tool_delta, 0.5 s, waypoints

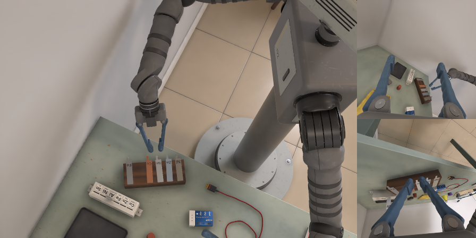R 9 1446 478, 14 82 -55, 99 -8 12, 17. L 122 1185 90, -94 7 34, 29 -40 87, 124. Camera 2315, 6 93 37, 100 -6 0

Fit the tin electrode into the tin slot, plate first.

R500499531500500500500
